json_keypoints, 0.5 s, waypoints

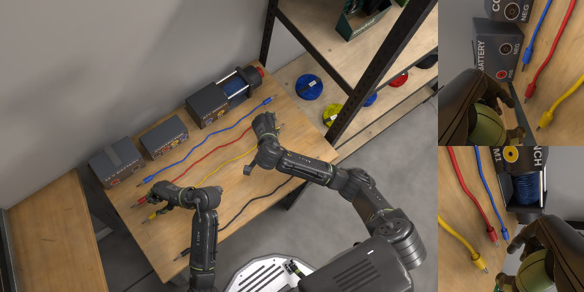R 533 -275 65, 1 -69 -73, 100 2 0, 18, tips 15 23 125, 16 69 125, 6 43 74, -10 40 66, -21 39 59. L 532 189 68, 1 69 -72, -100 1 0, 17, tips 15 -24 124, 15 -69 126, 6 -44 74, -10 -40 66, -22 -39 59. Base. Camera 175 210 1408, 28 -21 -94, -58 -81 1
{"right": {"points": [531.8, -192.8, 151.8, 514.4, -275.6, 64.6, 552.4, -275.0, 64.7], "thumb": [15.0, 23.3, 124.6], "index": [15.6, 69.3, 125.2], "middle": [6.2, 43.4, 74.4], "ring": [-9.7, 40.4, 66.0], "little": [-21.4, 39.0, 59.5]}, "left": {"points": [531.2, 105.9, 154.4, 513.3, 189.3, 67.9, 550.8, 189.1, 68.1], "thumb": [15.1, -23.9, 124.3], "index": [15.5, -69.3, 125.7], "middle": [6.1, -43.6, 74.4], "ring": [-9.7, -40.3, 65.6], "little": [-21.6, -39.3, 59.4]}, "base": [0.0, 0.0, 0.000]}

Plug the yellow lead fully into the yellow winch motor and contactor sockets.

{"right": {"points": [530.5, -204.7, 117.6, 521.4, -286.8, 30.0, 541.4, -286.5, 29.9], "thumb": [15.9, 33.6, 122.2], "index": [16.0, 60.7, 123.2], "middle": [6.2, 43.4, 72.9], "ring": [-9.8, 40.5, 65.3], "little": [-21.4, 39.0, 58.5]}, "left": {"points": [526.9, 122.9, 117.8, 515.6, 205.2, 30.4, 538.6, 205.2, 30.5], "thumb": [15.6, -31.0, 122.7], "index": [16.0, -61.8, 124.0], "middle": [6.1, -43.6, 73.4], "ring": [-9.7, -40.4, 64.8], "little": [-21.0, -39.3, 58.4]}, "base": [0.0, -0.1, 0.000]}
